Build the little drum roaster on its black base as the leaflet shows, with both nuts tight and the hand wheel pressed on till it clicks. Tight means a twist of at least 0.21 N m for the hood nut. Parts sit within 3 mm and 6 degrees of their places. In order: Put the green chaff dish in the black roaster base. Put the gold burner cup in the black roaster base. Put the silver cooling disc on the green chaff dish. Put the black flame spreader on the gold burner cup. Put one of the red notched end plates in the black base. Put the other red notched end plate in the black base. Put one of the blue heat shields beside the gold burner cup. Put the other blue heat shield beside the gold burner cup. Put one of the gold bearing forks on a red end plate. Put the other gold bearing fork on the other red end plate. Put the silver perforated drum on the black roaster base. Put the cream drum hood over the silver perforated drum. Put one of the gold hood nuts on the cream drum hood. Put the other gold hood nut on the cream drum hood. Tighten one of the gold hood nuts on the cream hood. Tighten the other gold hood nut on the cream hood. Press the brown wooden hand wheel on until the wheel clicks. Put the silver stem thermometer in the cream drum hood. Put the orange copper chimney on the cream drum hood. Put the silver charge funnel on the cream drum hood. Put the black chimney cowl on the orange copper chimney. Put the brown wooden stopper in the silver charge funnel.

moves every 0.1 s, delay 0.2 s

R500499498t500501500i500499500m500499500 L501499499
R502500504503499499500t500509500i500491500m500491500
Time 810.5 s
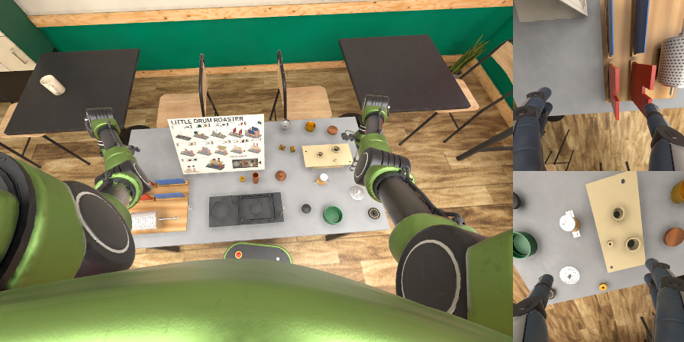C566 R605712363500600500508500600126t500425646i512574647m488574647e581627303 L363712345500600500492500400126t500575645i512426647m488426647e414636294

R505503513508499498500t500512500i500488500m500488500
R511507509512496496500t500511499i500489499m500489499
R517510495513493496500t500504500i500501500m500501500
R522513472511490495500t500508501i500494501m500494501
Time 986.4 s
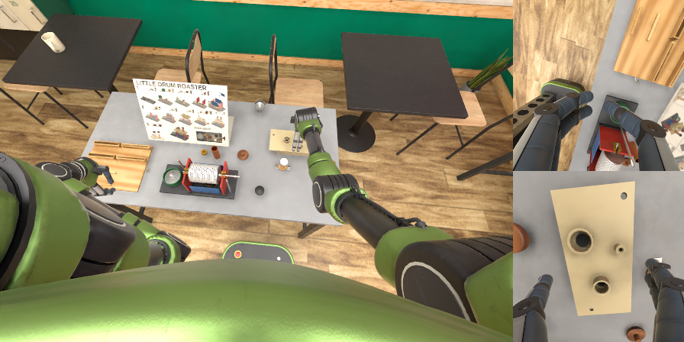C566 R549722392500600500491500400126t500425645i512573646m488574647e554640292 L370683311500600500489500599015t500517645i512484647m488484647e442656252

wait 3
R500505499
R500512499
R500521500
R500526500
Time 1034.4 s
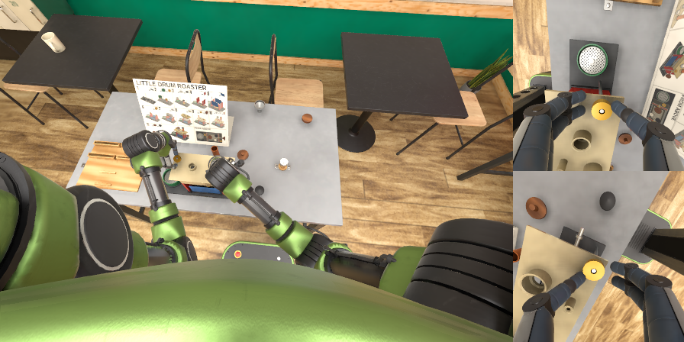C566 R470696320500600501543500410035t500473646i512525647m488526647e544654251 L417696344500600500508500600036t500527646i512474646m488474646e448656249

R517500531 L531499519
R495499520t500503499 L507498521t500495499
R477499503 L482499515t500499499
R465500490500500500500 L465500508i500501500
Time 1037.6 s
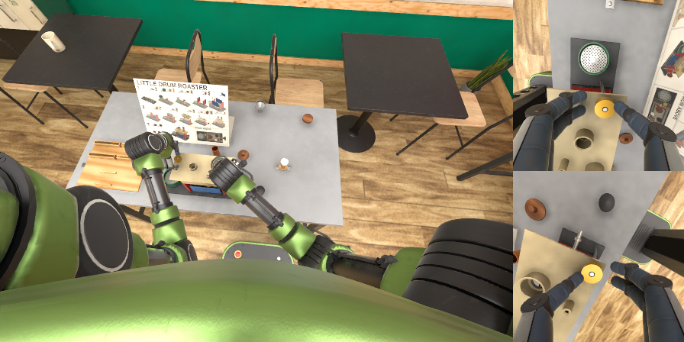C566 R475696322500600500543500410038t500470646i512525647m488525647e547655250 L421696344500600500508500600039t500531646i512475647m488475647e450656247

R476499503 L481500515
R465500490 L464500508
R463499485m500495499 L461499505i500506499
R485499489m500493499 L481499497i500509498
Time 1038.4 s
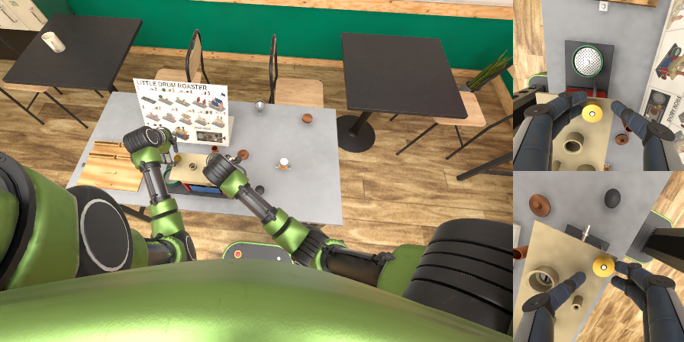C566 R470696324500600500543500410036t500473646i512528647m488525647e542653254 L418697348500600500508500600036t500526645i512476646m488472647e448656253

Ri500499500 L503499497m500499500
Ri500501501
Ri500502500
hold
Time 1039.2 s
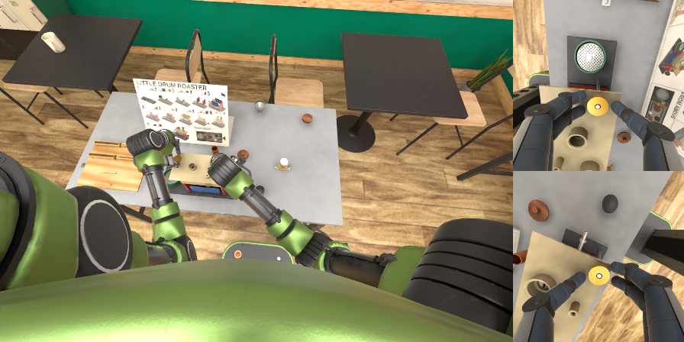C566 R472696324500600500543500410035t500473646i512525646m488525647e544654252 L420696347500600500508500600035t500526645i512475647m488475646e448656250

R501500500t500505500i500496500m500495500 L502500499t500496500i500504500m500503500
Ri500495500 Lt500495500i500505500m500504500
Rt500506500i500495500m500495500 L502500500t500495500i500505500
R501500499t500506500i500495500m500495500 Lt500495500i500505500m500504500
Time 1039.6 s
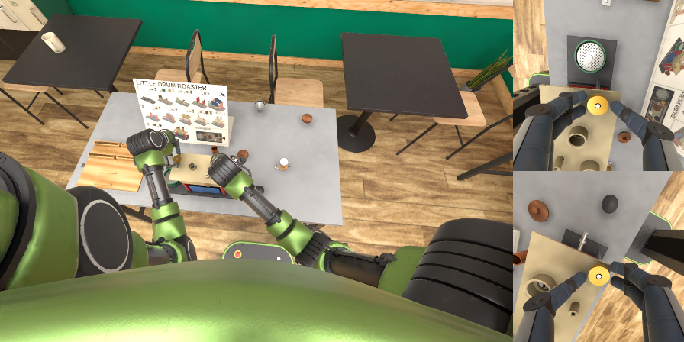C566 R472696324500600500543500410030t500476646i512524647m488523647e544654252 L420696347500600500508500600031t500524645i512477647m488476646e448656250

Rt500506500i500495500m500495500 L502499499t500495500i500505500m500504500
Rt500500499i500498500m500499500 Lt500501500i500500499m500504501
Rt500510496i500493497m500493497 Lt500499499i500502499m500499500
Rt500519492i500487495m500486495 Lt500489496i500508497m500505498
Rt500525488i500482492m500481492 Lt500480492i500515495m500512495
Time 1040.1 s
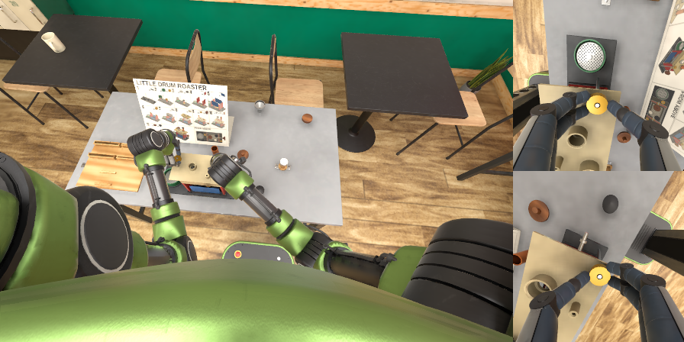C566 R472696324500600500543500410023t500480646i512519647m488520647e544654252 L420697347500600500508500600024t500521646i512480647m488480647e448656250

L501499499t500475489i500520493m500518493
Ri500482493
Lm500516494
Rt500523490
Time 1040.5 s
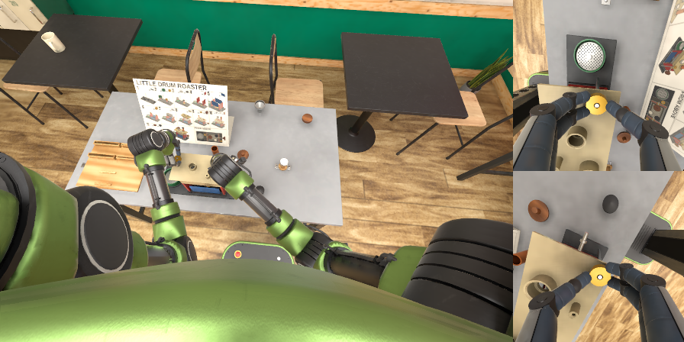C566 R472697324500600500543500410019t500482645i512518646m488518646e544654252 L420697347500600500508500600020t500518645i512481646m488482646e449656249

R502499499500502500500 L501499498501502500500
R502499498500512500500 L501498498501511500500
R502499498500523500500 L501498498501520500500
R502499498500532500500 L502499498500528500500
R502499498500536500500 L501499498500532500500
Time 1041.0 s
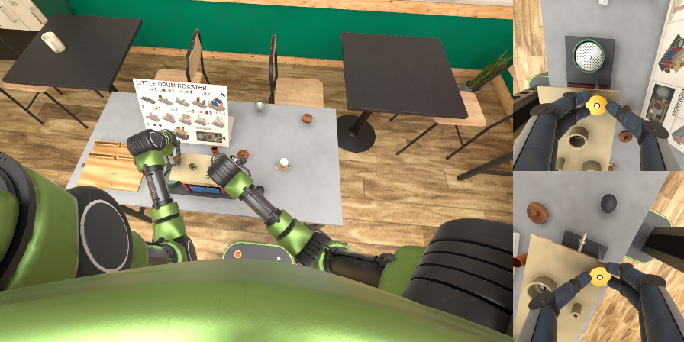C566 R472697324500600500537500407019t500482645i512518646m488518646e544654252 L420697347500600500514500599020t500518645i512481646m488482646e448656249

R502499498501537500500 L501498499500533500500i500521492
R502499498501538499500 L500498499501533500500
R502499498500538499500 L500498499501534500500
R502499498500537499500 L500498499501533500500m500512495
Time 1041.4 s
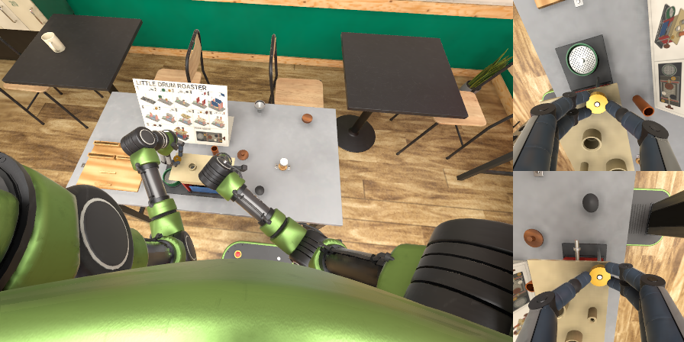C566 R472697324499600500499500400019t500481645i512518646m488518646e540653254 L421697346500600500546500589019t500518644i512480647m488484645e447656252

R502499498500530500500 L500498500500527500500
R502499498500523500500 L499498500500520500500
R502499498500517500500 L499498500500515500500
R501499499500496500500 L501499499500496500500
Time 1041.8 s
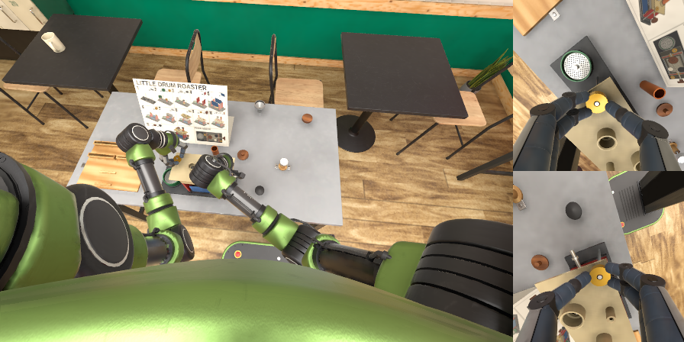C566 R472697324500600500462500407019t500481645i512517646m488519646e535651256 L421697346500600500572500569019t500518644i512480647m488485645e445656256

Ri500484494m500480492 Lt500478490i500523491
hold
hold
hold
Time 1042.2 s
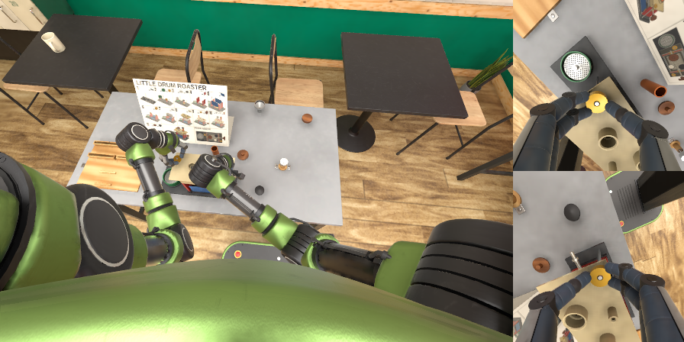C566 R472697324500600500462499407020t500481645i512517646m488519646e535651257 L421697346500600500572500569019t500518644i512479647m488485645e444656257

L500499499501512500500
L499498500501523500500
L498498500501531500500
L498498500500533500500
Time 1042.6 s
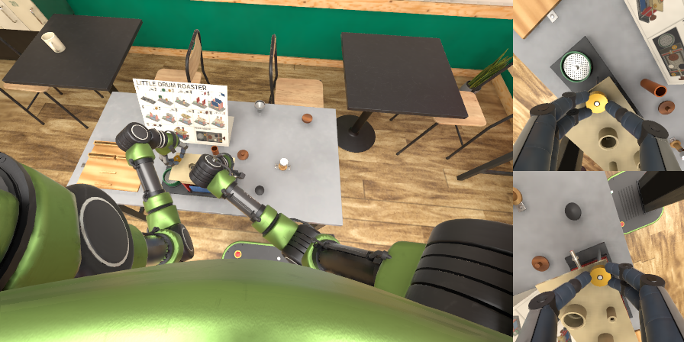C566 R472697324500600500464500407020t500482645i512517646m488519646e535651257 L421697346500600500575500566019t500518644i512479647m488485645e444656257

R500499499500500500500 L500499500500492500500i500524490m500509496
Lm500507497
hold
L500499501
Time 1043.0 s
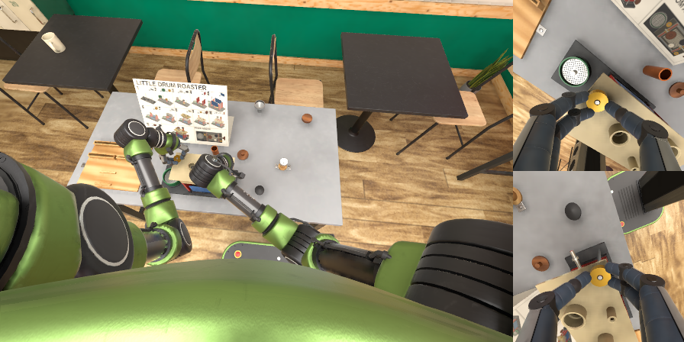C566 R472697324500600500464499407019t500482645i512517646m488519646e535651257 L421697346500600499585500553017t500517644i512479647m488488644e442655261

hold
R500499499500503500500 L499499502501501500500
R500500499500508500500 L497498504501507500500
R500500499501514499500 L496498505502512500500
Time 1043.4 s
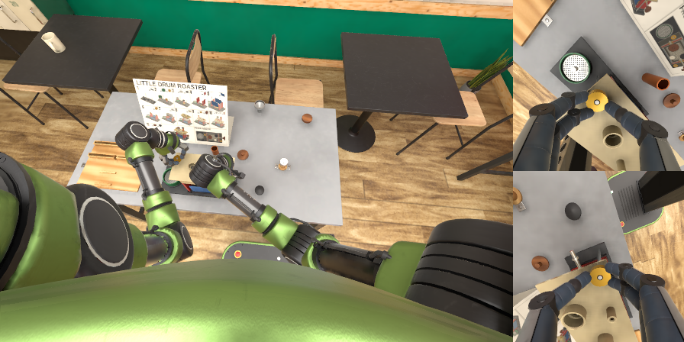C566 R472697324500600500464499407020t500482645i512517646m488519646e535651257 L421697346500600499580500560017t500517644i512479647m488487644e444655259

R500500499501517499500 L496498505502516500500t500480491i500526489m500507498
R500499499500518499500 L496498505501517500500
R499499499500519500500 L496498505501518501500
R499499500500516500500 L497498505501516501500
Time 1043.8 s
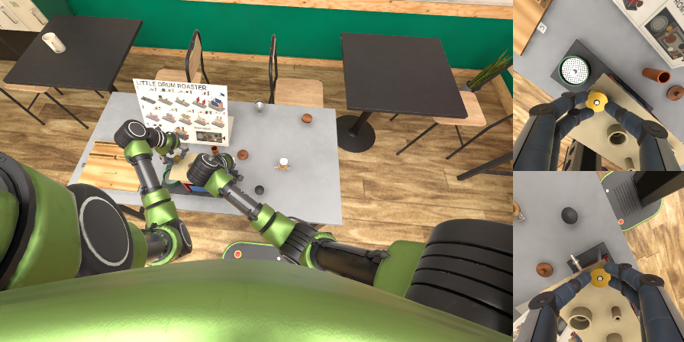C566 R472697324500600500451500413019t500482645i512516646m488520646e533651259 L420697346500600500587500549017t500517644i512479647m488488644e442655261

R499499500500511500500i500487495m500478492 Lt500479490i500522492m500510495
L497498505501506500500
hold
hold
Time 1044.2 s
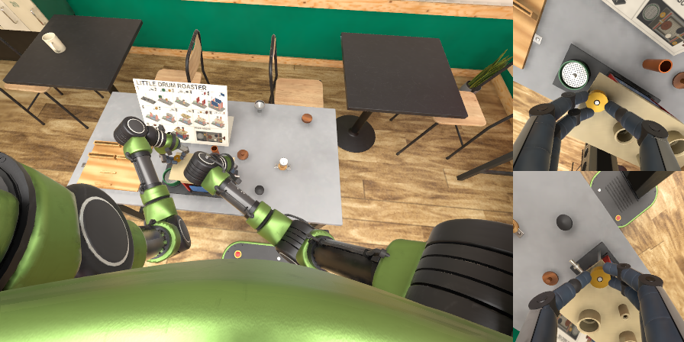C566 R472697324500600500438500422018t500482645i512514646m488520647e531650260 L420697346500600500593500536017t500517644i512479647m488487644e441655264

hold
R499500501500506500500
R499500501500510500500
R499499501500514500500
R498499501500515500500
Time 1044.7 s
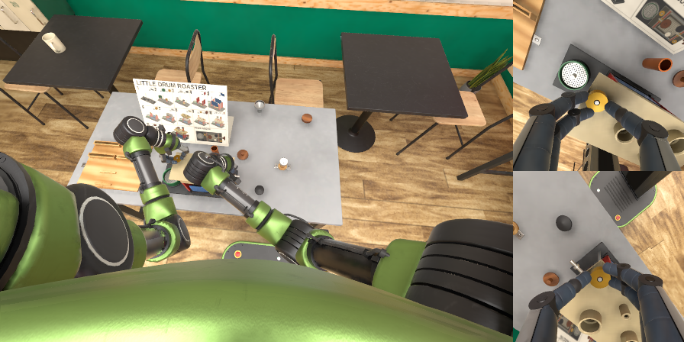C566 R472697324500600500436500423018t500482645i512514646m488520647e530650261 L420697346500600499594500535017t500517644i512479647m488487644e441655264

R499500500500497500500 L500500500500500500500
R499500501i500490495m500476490
hold
L499500501
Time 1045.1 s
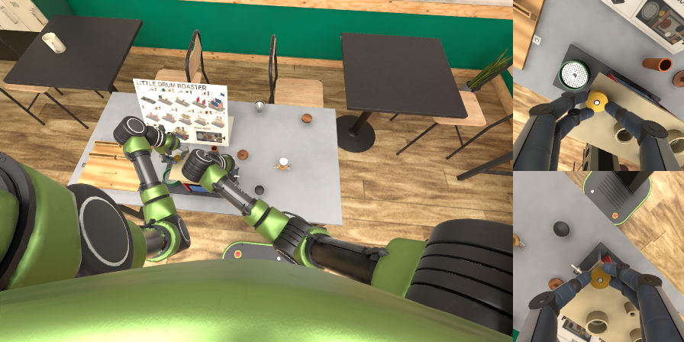C566 R472697324500600499428500430018t500482645i512513645m488521647e529649262 L420697346500600499594500535017t500517644i512478647m488488644e441655264

hold
R500500499 L500500499500500500500
Lm500509496
hold
hold
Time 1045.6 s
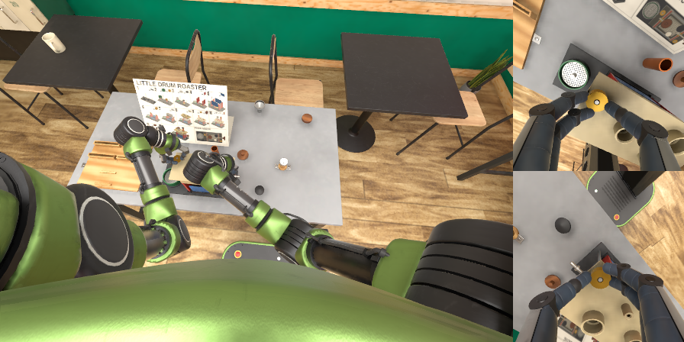C566 R473697324500600499433500426018t500482645i512514645m488520647e530649260 L421697346500600499594500535017t500517644i512478647m488488644e441655263

Rt500516494i500492498m500483494 Lt500485494i500517495m500506498
Rt500505499i500498500m500495499 Lt500496499i500505499m500502500
Rt500499500i500501500m500501500 Lt500501500i500499500m500499500
Rt500498500i500502500m500502500 Lt500502500i500498500m500498500
R500500500t500497500i500503500m500503500 L500500500t500503500i500497500m500497500
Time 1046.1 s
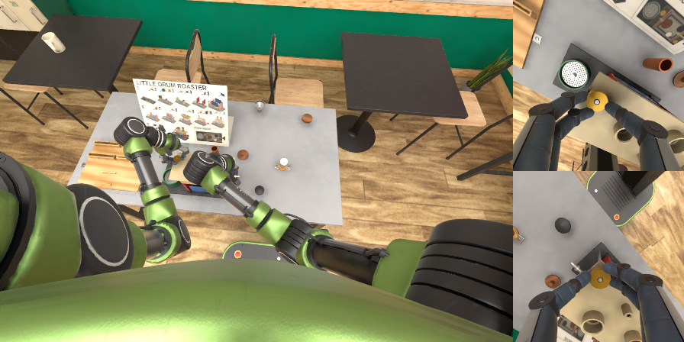C566 R473697323500600500433500426020t500481645i512515646m488521647e530649260 L421697345500600499593500536018t500518644i512477647m488487644e442655263

Rt500496500i500506500m500504500 Lt500504500i500496500m500494500
Rt500493500i500511501m500505500 Lt500508500m500488501
Ri500511500m500503499 Lt500507501m500488502
Ri500507500 Lt500504501m500492502
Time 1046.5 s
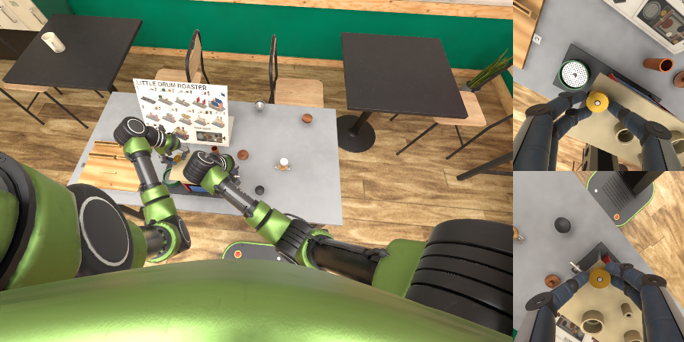C566 R473697323500600500433500426028t500477645i512519646m488525647e531649260 L421697345500600499594500535027t500522644i512474647m488483644e442655263

Ri500502500 Li500500499m500497501
Lt500501500
hold
hold
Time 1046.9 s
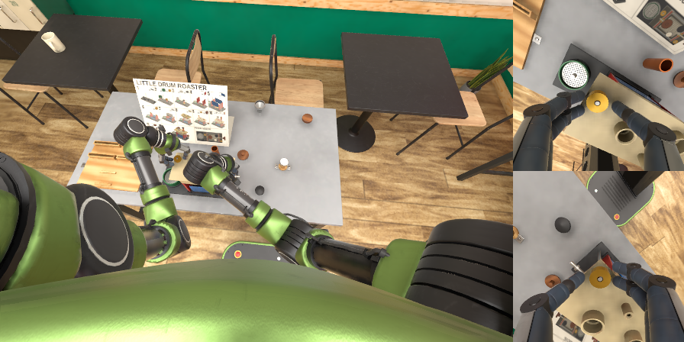C566 R473697323500600500433500426038t500472645i512527646m488527646e531649260 L421697345500600499594500535037t500528645i512473647m488473646e442655263

hold
R502485499t500494500i500506500m500506500 L500486499
R506473501t500486500i500514500m500514500 L500474499500498500500
R523474504t500486500i500515500m500514500 L500467497501492500500
R543486508500499500500t500490500 L501469494501485500500
R559501511500498500500i500505500 L502476491500480500500
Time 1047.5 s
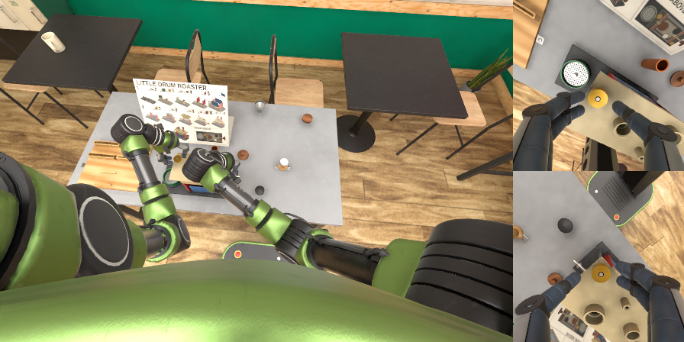C566 R474692324500600500433500426055t500463645i512536646m488536646e531649260 L421692345500600499593500536038t500528645i512473646m488473646e442655263

R565510514 L502482490500478500500
R567515516500498500500 L502487489500477500500
R566517517 L502490490500477500500
R566518518501498499500 L501492489500477500500
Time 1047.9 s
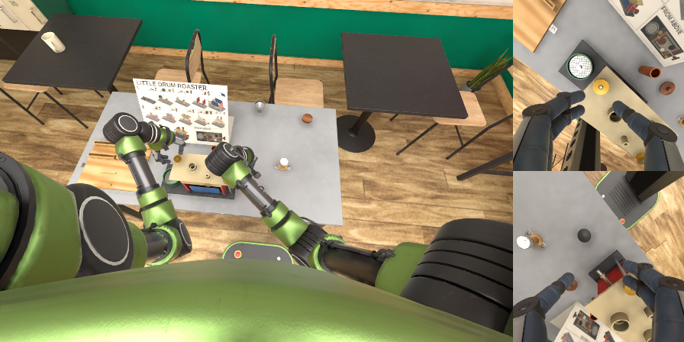C566 R492692328500600499434499424069t500456645i512543646m488542646e540652257 L421685343500600500583500556038t500528645i512473646m488473646e443655260

R565518519 L501492490501477500500
R565518521501498500500 L501492489501477501500
R565518522501498500500 L502492490501479501500
R564518523 L502493492500482501500
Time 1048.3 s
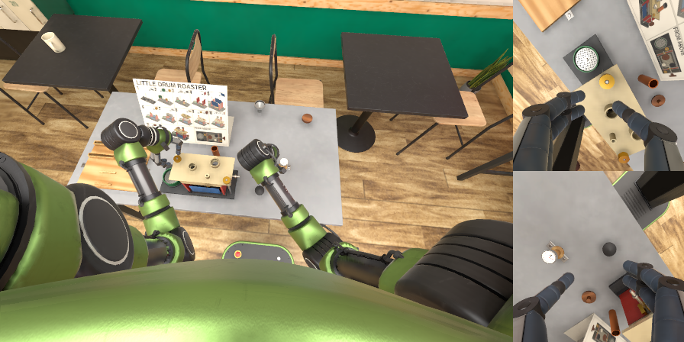C566 R513698335500600499436499423069t500456645i512543646m488542646e550655252 L421682340501600500565500576038t500528645i512473646m488473646e445656255

R564518525501498499500 L501495494500487500500
R563518527 L501497496500492500500
R562519528501498499500
R561518530
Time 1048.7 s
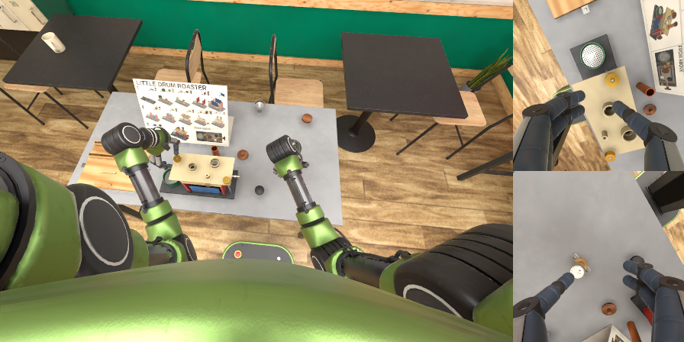C566 R534704344500600499438499422069t500456645i512543646m488542646e554655250 L421680338500600500549500587038t500528645i512473646m488473646e447656250

R560518530501498500500 L500499499
R560518532
R559518533501498500500
R559518535
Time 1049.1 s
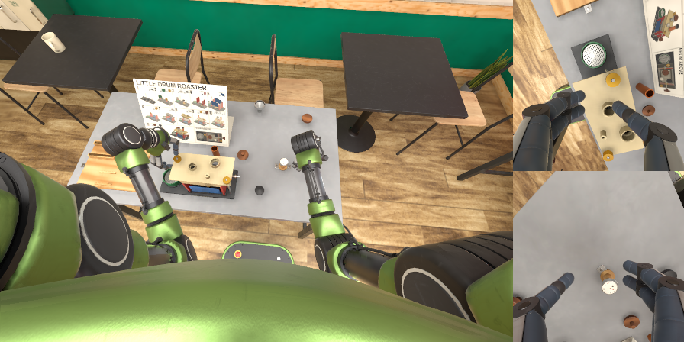C566 R554710354500600499439499421069t500456645i512543646m488542646e556655254 L421680337500600500548500588038t500528645i512473646m488473646e448656250

R558517536501498499500
R557517538
R555517539501498500500
R554517540
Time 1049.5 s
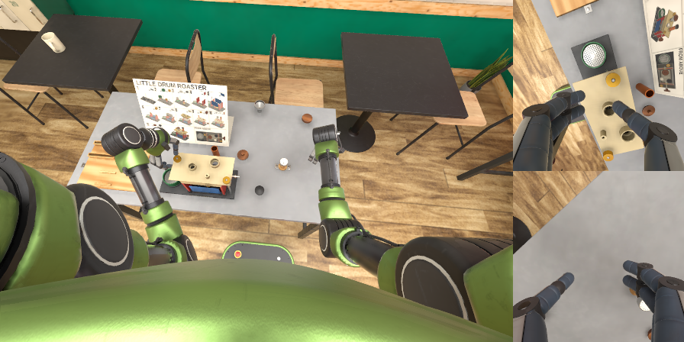C566 R573717366500600499441499419069t500456645i512543646m488542646e559653264 L421680337500600500548500588038t500528645i512473646m488473646e448656250

R551516539501498500500
R543513534
R533509526
R519505515
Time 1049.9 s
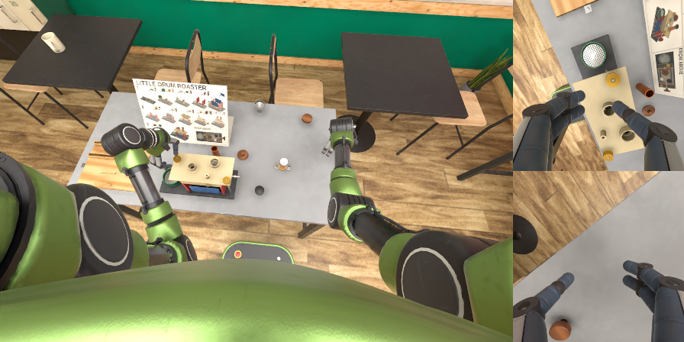C566 R590723379499600499442499418069t500456645i512543646m488542646e565646280 L421680337500600500548500588038t500528645i512473646m488473646e448656249

R509501507
hold
hold
hold
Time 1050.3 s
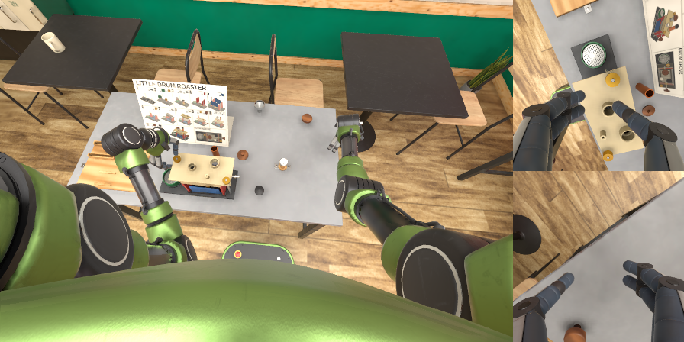C566 R596725385499600500443499418069t500456645i512543646m488542646e569640290 L421680337500600500548500588038t500528645i512473646m488473646e448656249

R500499499
hold
hold
L499500499
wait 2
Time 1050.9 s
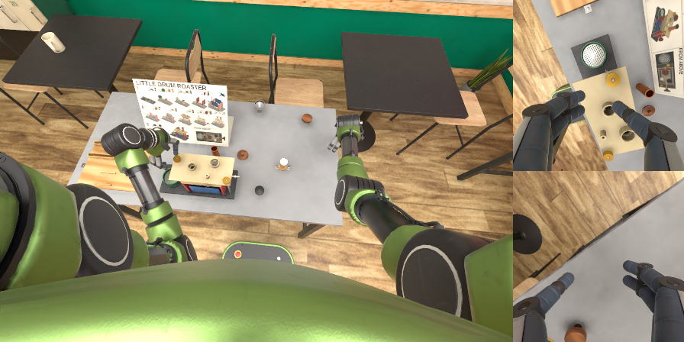C566 R596725385500600500443500418069t500456645i512543646m488542646e569640290 L421680337500600500548500588038t500528645i512473646m488473646e448656249

hold
B501501500
B506505500
B515512500
B526521499
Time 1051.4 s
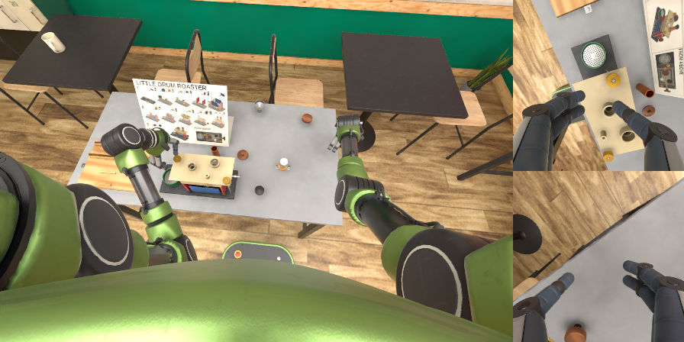C566 R596725385500600500443500418069t500456645i512543646m488542646e569640290 L421680337500600500548500588038t500528645i512473646m488473646e448656249

B536529499
B542534499
B546537499
B547538499
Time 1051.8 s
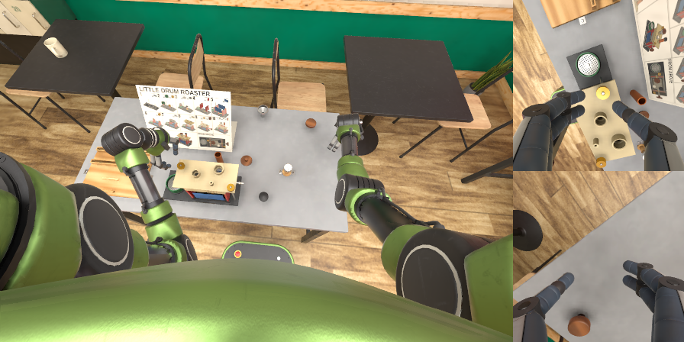C566 R595725387499600501443500418069t500456645i512543646m488542646e568640293 L420680339500600501548500588038t500528645i512473646m488473646e446656252

B545536499
B539532499
B532526499
B523519499
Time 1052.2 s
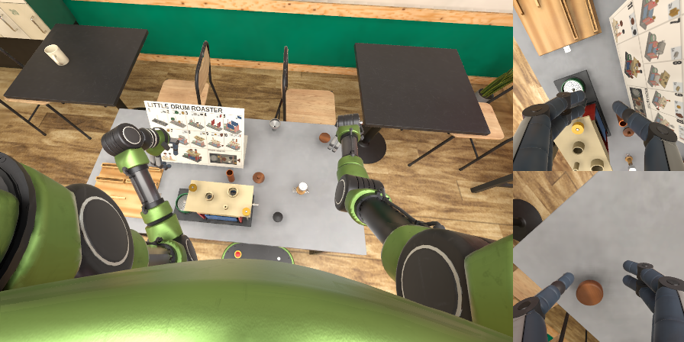C566 R597725384500600500443500418069t500456645i512543646m488542646e570640289 L421681337500600500548500588038t500528645i512473646m488473646e449656248

B513510499
L503498497
hold
hold
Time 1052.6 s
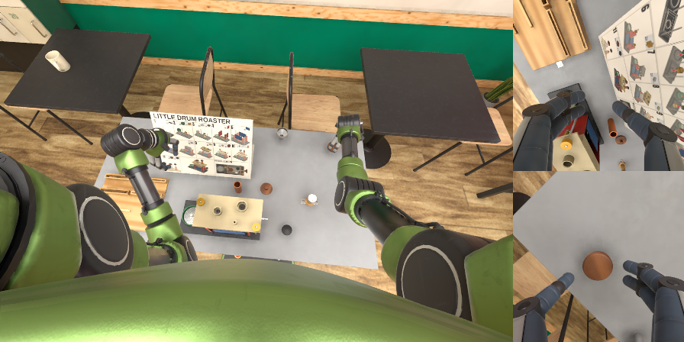C567 R597725383500600500443500418069t500456645i512543646m488542646e571641288 L421681336500600500548500588038t500528645i512473646m488473646e449656247

hold
hold
hold
hold
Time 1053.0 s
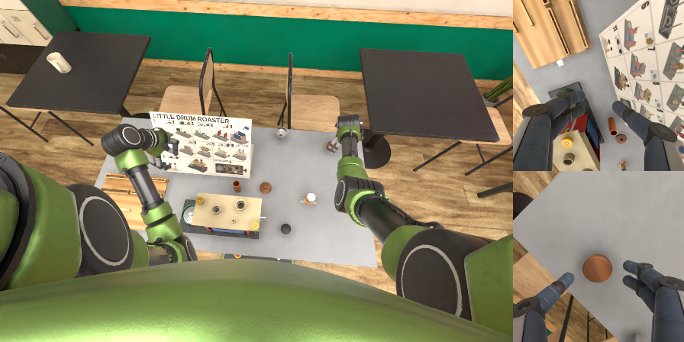C566 R596725385499600500443500418069t500456645i512543646m488542646e569640291 L420680338500600500548500588038t500528645i512473646m488473646e447656250

hold
hold
R500489498
R499483500500499500500
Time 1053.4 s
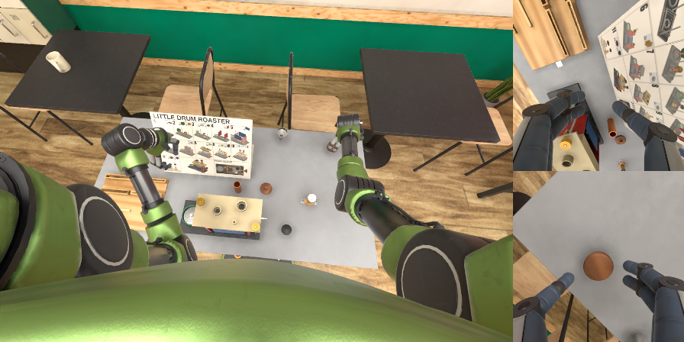C566 R597725385500600500443500418069t500456645i512543646m488542646e570640290 L421680337500600500548500588038t500528645i512473646m488473646e448656249

R498491501
R498506500
R499511499
hold
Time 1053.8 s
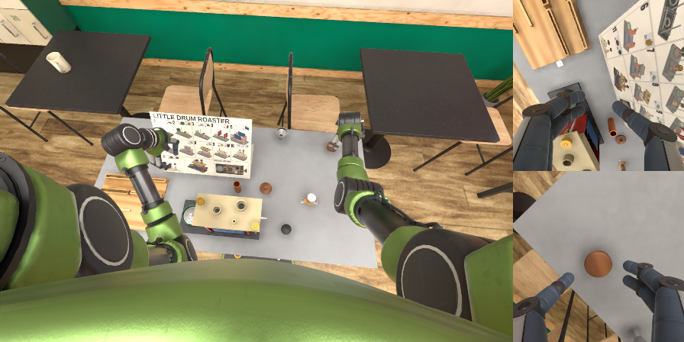C566 R596722385500600500443500418069t500456645i512543646m488542646e569641289 L421680337500600500548500588038t500528645i512473646m488473646e448656250

hold
hold
hold
hold
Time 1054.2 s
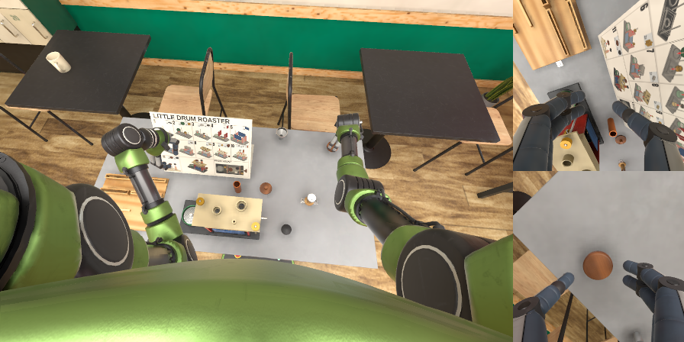C566 R596725385500600500444500417069t500456645i512543646m488542646e569640290 L421680337500600500548500588038t500528645i512473646m488473646e448656249

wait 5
R499499499
hold
hold
hold
R499503500
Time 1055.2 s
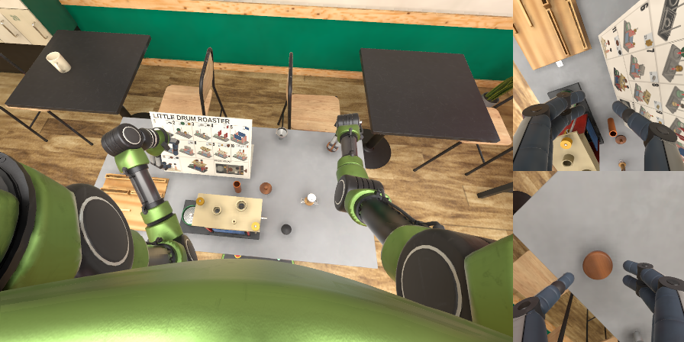C566 R596725385500600500444500417069t500456645i512543646m488542646e569640290 L421680337500600500548500588038t500528645i512473646m488473646e448656249

R499508500
R500514501
R500519500
R500520500
R500518500
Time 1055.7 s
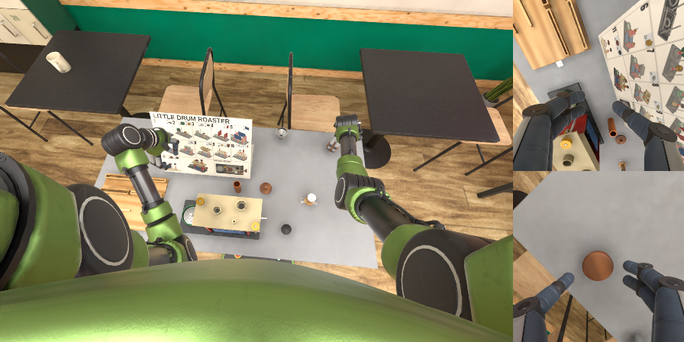C566 R595727386500600500444500417069t500456645i512543646m488542646e569639292 L421680337500600500548500588038t500528645i512473646m488473646e448656249

R500513499
R500508498
R500504498
hold
